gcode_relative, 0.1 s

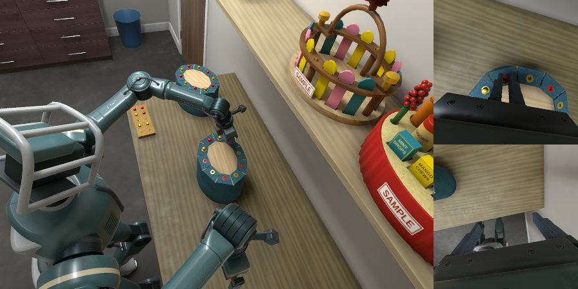R 385 -288 413, 0 0 -100, 0 -100 0, 110. L 624 203 192, 34 0 -94, 0 -100 0, 13. Base. Camera 263 -437 1080, 26 56 -79, 94 -33 7

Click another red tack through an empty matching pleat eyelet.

T2 G91 G1 X-0.5 Y-0.1 Z-4.7 A0.0 B0.0 C0.0 S0.4
